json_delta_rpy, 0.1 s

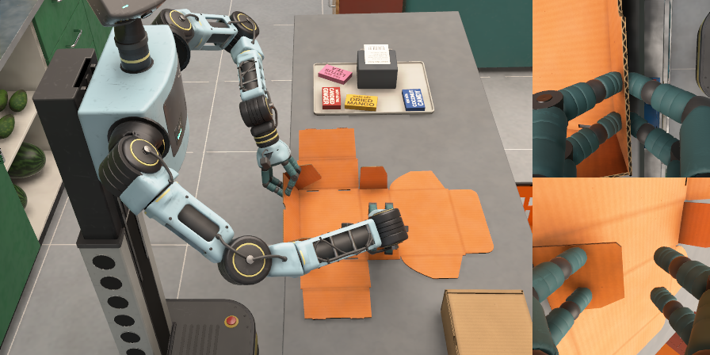R 567 -75 923, 2 67 -74, 3 74 67, 50, tips 19 -34 131, 19 33 131, -19 33 131, -19 -33 131. L 346 67 916, 32 -34 -88, -94 4 -35, 0, tips 18 8 127, 19 -5 127, -19 -5 127, -19 7 128. Base. Camera 405 -1112 2070, -7 73 -68, 100 4 -5

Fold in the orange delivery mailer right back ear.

{"right": {"position": {"x": 0.1, "y": 1.9, "z": -2.6}, "grip": 0.44}}
